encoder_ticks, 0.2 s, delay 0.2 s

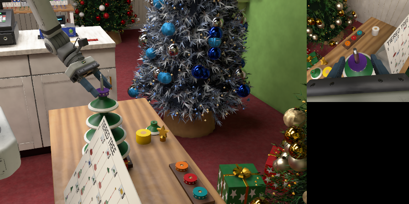R joints -27 22 136 -76 52 -28, 469 14 1026, 39 -66 -64, -86 -51 0, 64. Torso joints 572. Camera 83 -911 1429, 49 77 -41, 84 -54 0
1746,2299,3595,1179,2638,1728,64,572

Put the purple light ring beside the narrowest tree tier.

1746,2300,3592,1181,2639,1725,19,572
